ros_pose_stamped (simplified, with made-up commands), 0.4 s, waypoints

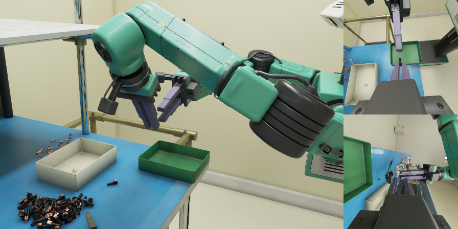R 453 234 151, 0 97 -26, 0 26 97, 18. L 453 293 144, 0 -56 -83, -100 0 0, 7. Camera 157 877 398, 37 -87 -33, -91 -40 3
right_pose: {position: {x: 0.4529, y: 0.2342, z: 0.1509}, orientation: {x: -0.001, y: -0.793, z: -0.610, w: 0.001}}
right_gripper: {position: 0.0177}
left_pose: {position: {x: 0.4531, y: 0.2931, z: 0.1442}, orientation: {x: 0.677, y: -0.675, z: 0.208, w: 0.208}}
left_gripper: {position: 0.0070}

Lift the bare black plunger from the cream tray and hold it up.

right_pose: {position: {x: 0.4534, y: 0.2634, z: 0.1427}, orientation: {x: -0.001, y: -0.793, z: -0.610, w: 0.001}}
left_pose: {position: {x: 0.4531, y: 0.2933, z: 0.1441}, orientation: {x: 0.677, y: -0.675, z: 0.208, w: 0.208}}
left_gripper: {position: 0.0063}
